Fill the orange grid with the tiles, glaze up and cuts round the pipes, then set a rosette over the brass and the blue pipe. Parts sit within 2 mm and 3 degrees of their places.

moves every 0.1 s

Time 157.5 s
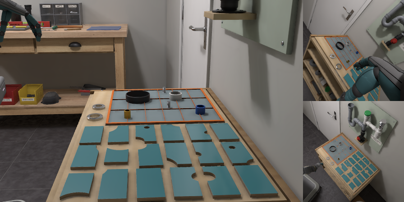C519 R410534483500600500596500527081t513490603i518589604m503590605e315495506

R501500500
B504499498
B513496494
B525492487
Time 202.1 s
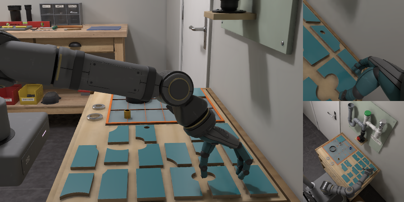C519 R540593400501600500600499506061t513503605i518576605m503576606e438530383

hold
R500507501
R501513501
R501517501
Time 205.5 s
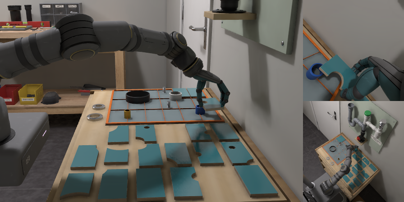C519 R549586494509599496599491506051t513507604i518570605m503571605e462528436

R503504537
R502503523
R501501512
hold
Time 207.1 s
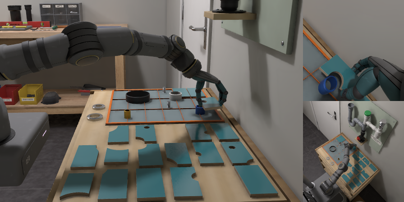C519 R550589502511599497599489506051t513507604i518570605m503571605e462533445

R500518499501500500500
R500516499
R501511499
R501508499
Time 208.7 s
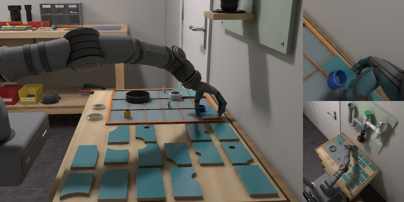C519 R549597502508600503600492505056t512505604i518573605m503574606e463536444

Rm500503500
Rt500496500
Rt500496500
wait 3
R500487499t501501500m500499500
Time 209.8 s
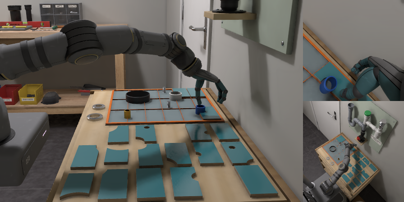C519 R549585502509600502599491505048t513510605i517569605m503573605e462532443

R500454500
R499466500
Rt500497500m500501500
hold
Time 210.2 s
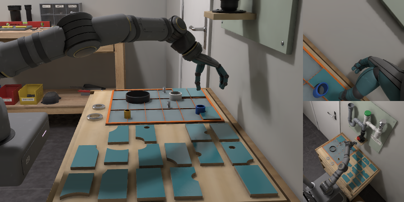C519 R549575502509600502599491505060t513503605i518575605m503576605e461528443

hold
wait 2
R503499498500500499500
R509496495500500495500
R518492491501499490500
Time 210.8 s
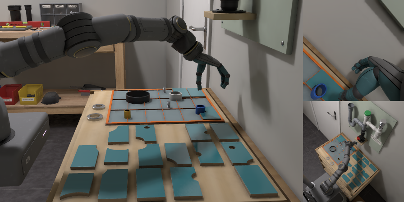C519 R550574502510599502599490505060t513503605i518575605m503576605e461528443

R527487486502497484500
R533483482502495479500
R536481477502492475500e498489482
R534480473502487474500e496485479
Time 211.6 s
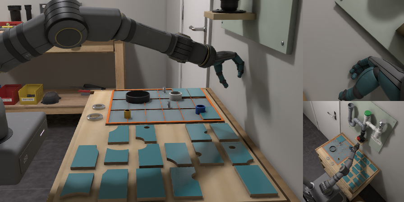C519 R565564490551584520577445533041t513503605i519561605m508551603e459520431

R501506508i499512500m495524502
Ri498514500m493531501
Ri499514500m494533500
Ri499513500m495533500
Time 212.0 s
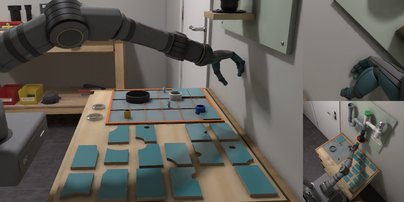C519 R563565492551585514581447524039t513509605i517566605m502556603e459520433

Ri500512500m495536499
R507507500499500504500i501512500m496537498
Ri501513499m497539497
Rm499539498
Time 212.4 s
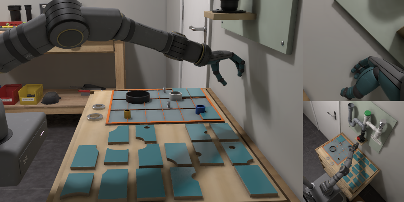C519 R563565493551585514582447524041t513509605i516568605m500558603e459520433

R504502501500500500500t500502500i502510500m500537499
R504502501i502509500m501537499
Ri502508500m502538499
Ri502507500m502538499
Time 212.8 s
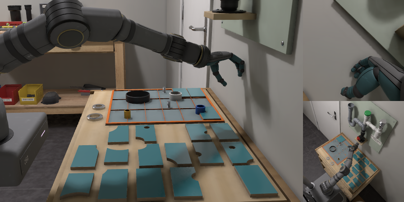C519 R563565493552584515581446522042t513511605i517570605m501561604e458520432

Ri502506500m503537499
R504501502t500499500i502507500m504539497
R495501500t500493500i502513499m505544494
R482501497t500492500i501514498m505545493
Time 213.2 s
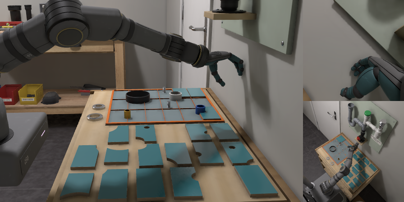C519 R561565493552584515581446523054t513508605i519577606m504572606e458519431

R473501484i500512498m506541492
R470500471i499501499
R469501459i499493501m503514494e478478462
R470501456i499492501m497488503e477482461
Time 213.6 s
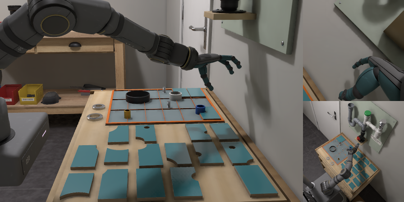C519 R552566484551585514581447524076t513503605i519580605m509605599e453512422

R471502454m495474507e476485461
R473503454m495474506e475488463
R476505455500500501500e475492465
R479506455e476496467
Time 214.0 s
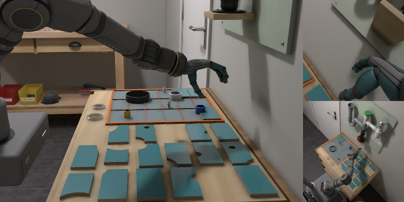C519 R543567469551585514581447524061t513503605i518576605m503578606e445508409

R482507455500500502500m500497500e477498470
R486508455500501503500
R490509456499502506500
R495511456498504510500
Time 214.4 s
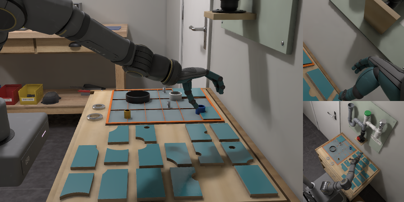C519 R539570454548587513584451523060t513503605i518576605m503576606e438507400

R499512457497505514500
R503513457497505516500
R507514458498505516500
R511515457498506516500
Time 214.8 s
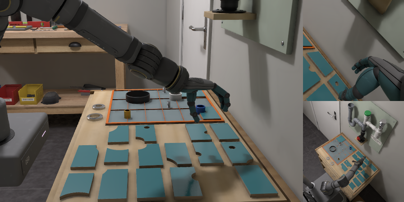C519 R539575440532594508592467519060t513503605i518576605m503576606e436501407

R516515457498506515500
R520513457497506515500
R524514454497506515500
R529518450496506515500
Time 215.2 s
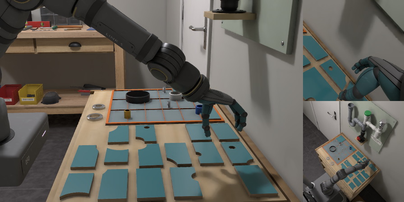C519 R546580426516599505598484514060t513503605i518576605m503576606e443501423

R534522447496506515500
R537525446496506515500
R533527454497505512500
R525528465
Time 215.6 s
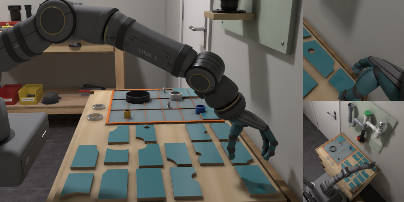C519 R557589410499600501600501508060t513503605i518576605m503576606e457519425

R515521479
R507511489
hold
hold
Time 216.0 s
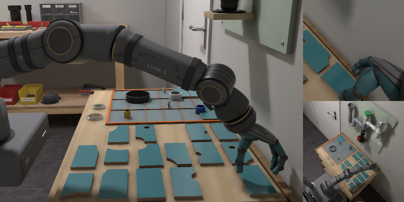C519 R559593406499600500600501508060t513503605i518576605m503576606e461529422

R500500499
hold
R499501499
R497505497500501498500
R496508496
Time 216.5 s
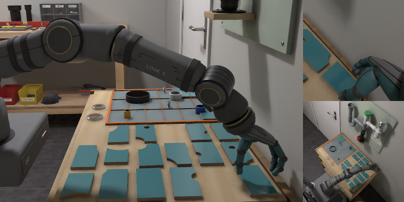C519 R559594405500600500600500507060t513503605i518576605m503576606e461528422

R497510496500501498500
R498510499
R500509500
R500507500t500503500i500494501m500496500
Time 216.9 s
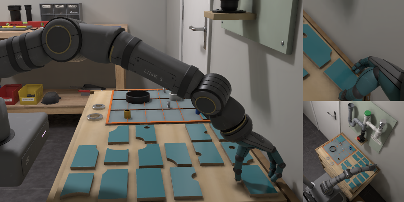C519 R559597405501600500600499507060t513503605i518576605m503576606e460528422

R500505500m500495500
R500503500t500503500i500495500m500495500
Rt500503500i500497500m500495500
Rt500499500i500502500m500495500
Rm500498500
Rt500505500i500496500
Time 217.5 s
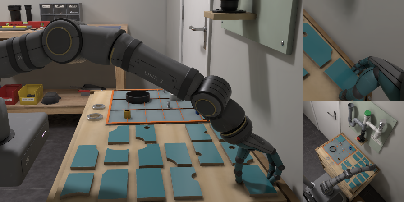C519 R559598405501600500600499507055t513504605i518573606m503571606e461528422

Rt500513499i499491499m500497499
Rt501518499i499488499m500495499
Rm500494499
R500499500t501518499i500489499m500493499
hold
Rt501518498
hold
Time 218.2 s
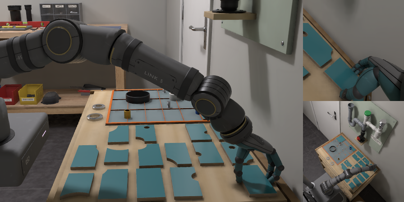C519 R559598405501600500600499507051t513506605i518569605m503570605e461528422

hold
hold
R500491499
R500482501
R499466512
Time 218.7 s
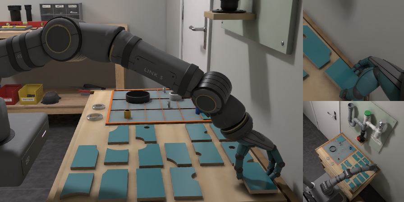C519 R559596405501600500600499507051t513506604i518569605m503570605e460527422

R497456527500500499500
R496459546
R495472560501501498500
R494487568
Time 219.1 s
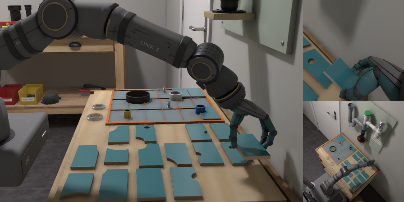C519 R557583420503600500600497506051t513506604i518569605m503570605e457517429

R494495572501500498500
R493498573
R494499573501500498500
R494499572
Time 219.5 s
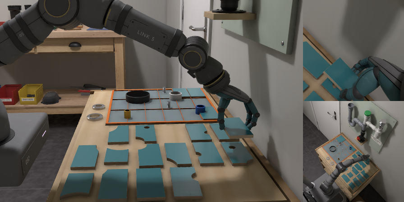C519 R555583444505600501600495506051t513506604i518569605m503570605e453512441

R494499572502500498500e491500541
R494499572
R494499572501500498500
R494499572501500498500
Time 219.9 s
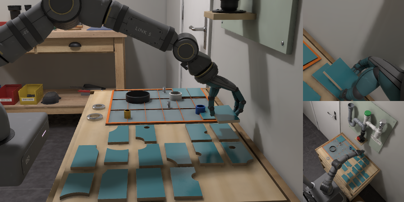C519 R553583468506600503600494506051t513506604i518569605m503570605e450513455

R494499572501500498500
R494499572501500498500t500518499
R494500571501500498500
R494500565501500498500
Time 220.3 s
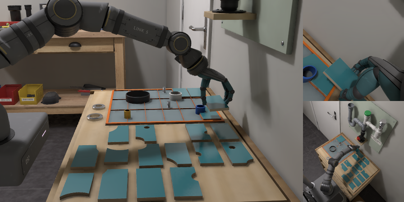C519 R551583492508600504599491506051t513506605i518569605m503570605e447519467

R495499557501500498500
R496499543501500498500
R497499531
R498499517
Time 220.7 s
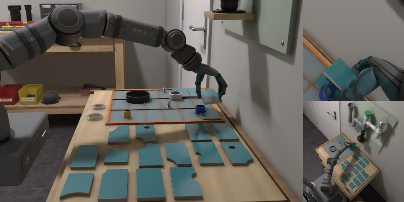C519 R549583506510599504599490505051t513506605i518569605m503570605e446525473

hold
hold
hold
B500501500
R500499499 B500509500
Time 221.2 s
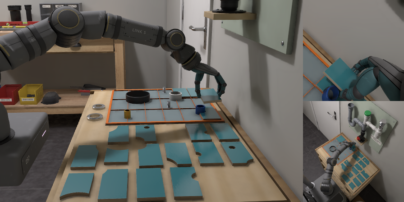C519 R549583507510599505599489505051t513506605i518569605m503570605e446526474

B500524500
B500541500
R500500503500500500500 B501551500
B501551500
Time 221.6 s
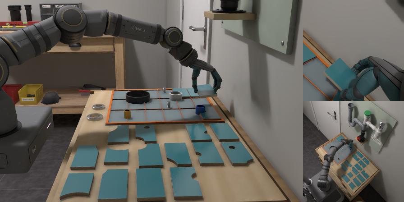C519 R548583524510599505599489506051t512506605i518569605m503570605e445526488

B501543500
B500529500
hold
hold
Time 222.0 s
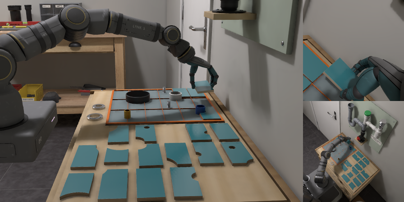C519 R548583534510599505599489505051t512506605i518569605m503570605e444526501

hold
hold
hold
hold
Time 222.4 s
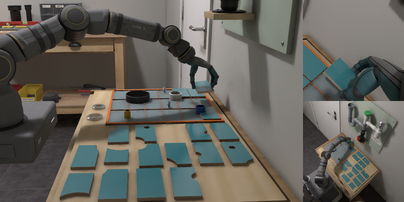C519 R548583534510599505599489505051t512506605i518569605m503570605e444526500

hold
R500509499
R500517499
R500517499
R500509499
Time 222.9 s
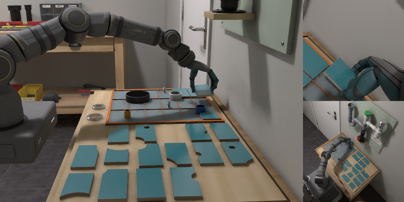C519 R548587534510599505599490505051t512506605i518569605m503570605e445528501

hold
hold
hold
R499509501496500499500
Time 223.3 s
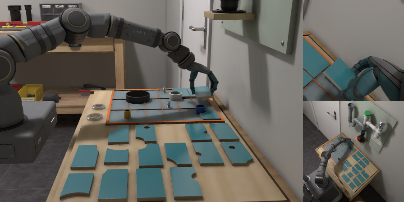C519 R548588534510599505599489505051t512506605i518569605m503570605e445528501

R499519502493500499500
R500523503493499499500
R501519501
R501512499
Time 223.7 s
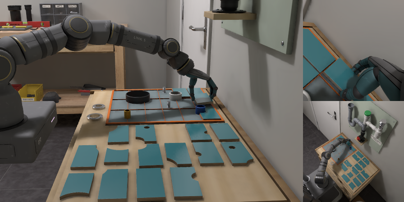C519 R548595534511599498599489507051t512506605i518569605m503570605e445533503

R500507498
R500504500
R500501502
R500501502502500501500
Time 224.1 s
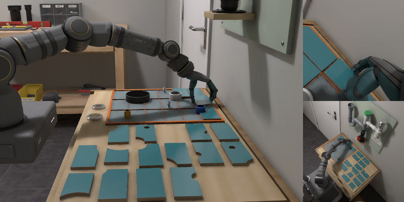C519 R548596535511599498599489507051t512506605i518569605m503570605e446535503

R500502500504501501500
R498502499505501502500
R496502498503500502500t502513499i500492499m500495499
Rt501504500i500497500m500498500
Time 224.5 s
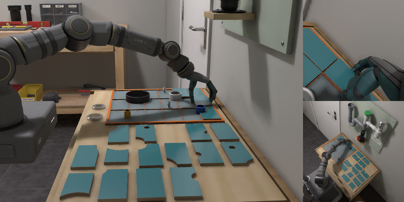C519 R547597535509600502599491506051t512506605i518570605m503570605e446534502

Rt500499500i500501500m500501500
R499500499500500501500t499498500i500501500m500501500
Rt499498500i500501500m500501500
Rt499497500i500501500m500502500
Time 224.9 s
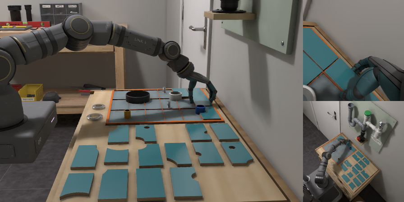C519 R547597535508600502599492506055t512505605i518573605m503573605e446533502

Rt499496500i500502500m500502500
Rt499496500m500502500
R500500499t500496500
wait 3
R500487499t502500500i500501500
